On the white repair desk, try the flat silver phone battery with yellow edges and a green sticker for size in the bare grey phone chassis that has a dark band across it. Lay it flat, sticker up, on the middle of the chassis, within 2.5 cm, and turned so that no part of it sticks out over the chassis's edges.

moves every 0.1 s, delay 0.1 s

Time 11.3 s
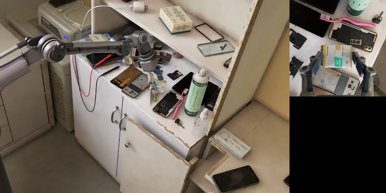C545 R542750526541590485469498405078

R475491510499516499500
R474496511500515499500
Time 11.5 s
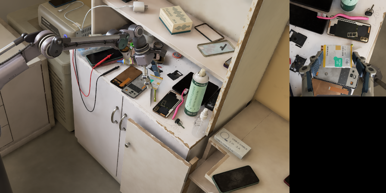C545 R536747528540590480458498409078

R473499512500514499500
R477502510499511499500
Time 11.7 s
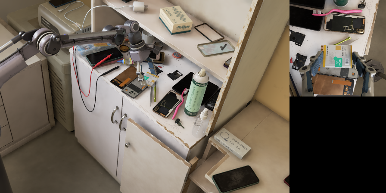C545 R530746530538589475448498415078

R483503508499507500500
R491502503
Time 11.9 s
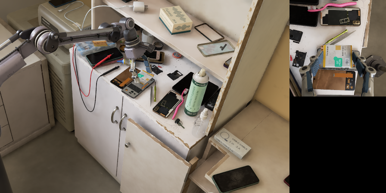C545 R525746532536589471441498420078

hold
R500500500
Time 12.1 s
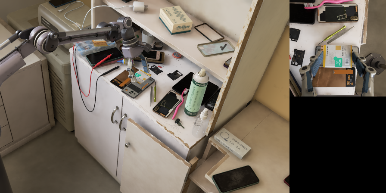C545 R523747533535589470438498421078

hold
R500501500
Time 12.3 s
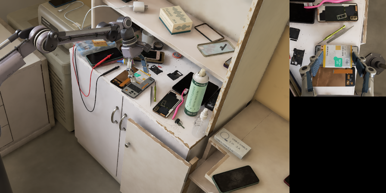C545 R523747533535589470439498421078

R499508501501500500500
R499516502
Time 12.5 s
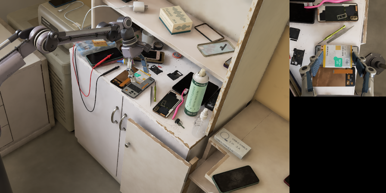C545 R523747533535589470439498421078

R499521501
R499522501
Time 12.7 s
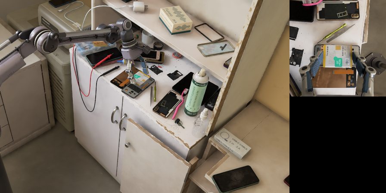C545 R523750533535589471439499421078

R499517500501501499500
R500512500
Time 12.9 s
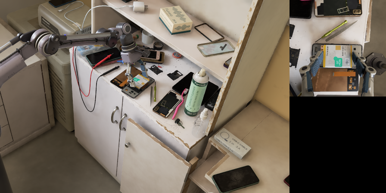C545 R522755534535589471439499421078

R500508500500500500500
R500505500500500501512
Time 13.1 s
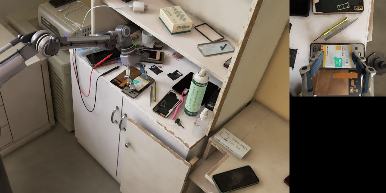C545 R522758534536589471438500422078

R500502500500500500500
hold
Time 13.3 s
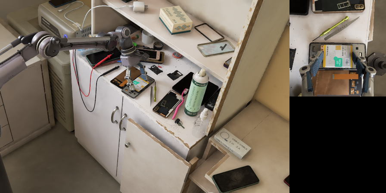C545 R522759534535589471438499422080

hold
hold
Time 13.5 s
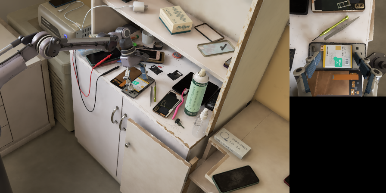C545 R522759534536589471438499422090

hold
R500491500
R498482499
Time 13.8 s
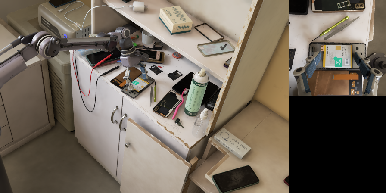C545 R522759534536589471438500422090

R495472496
R491466493
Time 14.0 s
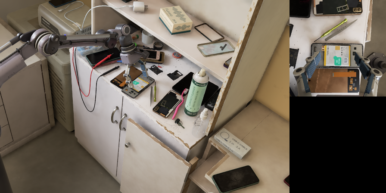C545 R522754533536589471438500422090

R487466490
R485472489
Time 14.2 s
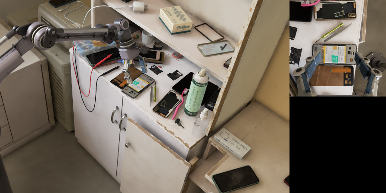C545 R520746531536589471438500421090

R487479490
R490486492
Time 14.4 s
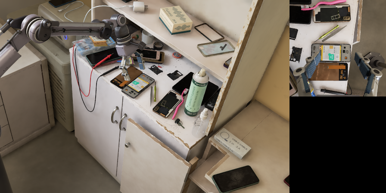C545 R516741529536589471438500421090

R495493496
hold
